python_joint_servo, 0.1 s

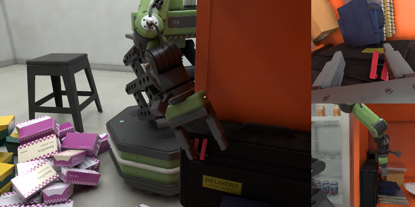R joints 26 98 -14 44 -39 12 -136, 557 -156 241, 44 26 -86, -63 -59 -50, 70. Torso joints 12. Camera 965 -444 538, -86 35 -36, 39 92 -3
arm.servo_j([0.456, 1.709, -0.253, 0.776, -0.686, 0.209, -2.371])
arm.gripper.move(0.070)
torso.move(0.012)

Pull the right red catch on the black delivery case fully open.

arm.servo_j([0.471, 1.797, -0.203, 0.624, -0.663, 0.288, -2.339])
